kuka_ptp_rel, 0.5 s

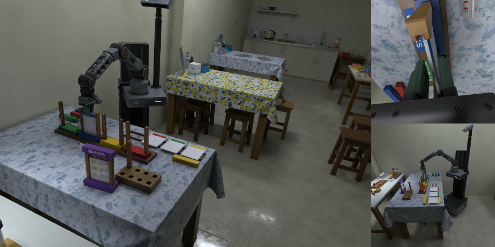R joints 42 48 70 -1 62 -87, 483 -383 197, -1 -1 -100, 71 -71 0, 18. Torso joints 553. Base. Camera 2018 -390 839, -84 35 -42, 34 94 8

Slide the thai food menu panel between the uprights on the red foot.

PTP_REL {A1 -2.67, A2 -10.08, A3 9.20, A4 -1.13, A5 -4.58, A6 2.83}
GRIP(58.1)
